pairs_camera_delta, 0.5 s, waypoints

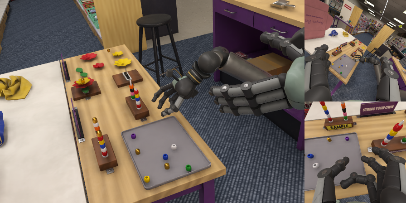R 40 26 1063, -68 69 24, -24 -52 82, 29, tips 0 -24 145, 23 49 147, 0 22 147, -23 -22 98. L 162 -57 494, -61 -22 76, 61 -75 27, 126, tips 0 76 145, 23 -74 147, 0 -74 147, -23 -74 147. Base. Camera 668, -12 -84 -53

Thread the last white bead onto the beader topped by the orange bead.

R: position x=+46 y=+92 z=-109 rotation rx=-0.3 ry=+0.3 rz=+1.8 grip=-1 thumb thumb_x=+0 thumb_y=+0 thumb_z=+0 index index_x=+0 index_y=+0 index_z=+0 middle middle_x=+0 middle_y=+0 middle_z=+0 ring ring_x=+0 ring_y=+0 ring_z=+0 | L: position x=+0 y=+1 z=-1 rotation rx=+0.0 ry=+0.0 rz=+0.0 | base forward=+0 left=+0 turn_left=+0.0
